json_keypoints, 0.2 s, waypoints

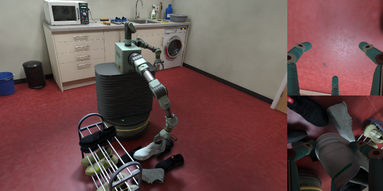R 105 -633 262, -38 -7 -92, -90 -18 39, 78, tips 0 -55 146, 40 22 146, -35 19 146. L 559 396 501, 8 -6 -99, -63 -78 -1, 118, tips 0 67 147, 58 -34 147, -58 -33 147. Base. Camera -482 -1586 1336, 35 80 -48, 93 -37 6
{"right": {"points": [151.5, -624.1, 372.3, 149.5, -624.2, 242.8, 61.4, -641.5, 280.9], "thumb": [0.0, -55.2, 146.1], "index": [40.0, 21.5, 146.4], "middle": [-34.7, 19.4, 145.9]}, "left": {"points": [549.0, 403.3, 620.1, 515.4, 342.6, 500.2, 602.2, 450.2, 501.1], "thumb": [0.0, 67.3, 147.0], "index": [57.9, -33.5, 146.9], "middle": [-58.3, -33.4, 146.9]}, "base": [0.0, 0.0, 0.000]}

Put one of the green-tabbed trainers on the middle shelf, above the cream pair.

{"right": {"points": [121.5, -626.2, 373.2, 111.7, -628.6, 246.7, 37.3, -644.4, 280.0], "thumb": [0.0, -21.4, 140.0], "index": [-1.6, -2.8, 126.4], "middle": [3.1, -0.2, 126.9]}, "left": {"points": [549.1, 403.5, 620.1, 515.4, 342.5, 500.2, 602.5, 450.4, 501.1], "thumb": [0.0, 67.8, 147.1], "index": [57.7, -33.3, 146.7], "middle": [-58.2, -33.2, 147.0]}}
